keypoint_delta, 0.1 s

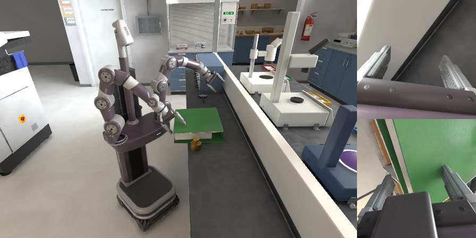R -23 621 1040, 60 80 -1, 80 -60 -2, 94. L 303 522 1500, 72 69 -3, -64 65 -40, 94. Camera 1536, -1 48 88, 100 2 0

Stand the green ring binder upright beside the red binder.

R487506515523494503511479511 L500500499500499501500499500
